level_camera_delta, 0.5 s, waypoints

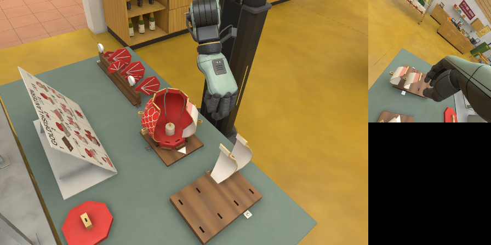R 124 517 542, -7 100 0, 42 3 -91, 16, tips 19 38 149, 31 73 150, 8 73 150, -13 48 80. Base. Camera 1584, 4 73 68, 100 -6 0

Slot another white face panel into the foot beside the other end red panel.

R517507476494436508500t500500500i500500500m500500500r500500500 B500500500
